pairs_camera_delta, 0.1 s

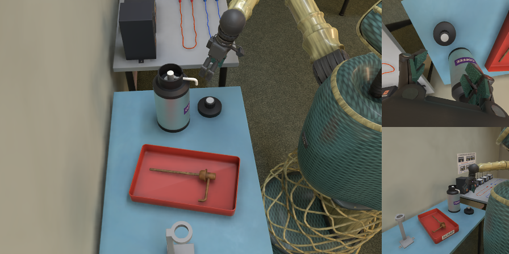R 77 -223 1358, -27 54 80, -47 65 -59, 86. Camera 1198, 0 -59 -81

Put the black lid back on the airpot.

position x=+2 y=+28 z=+38 rotation rx=+0.7 ry=+1.2 rz=-8.9
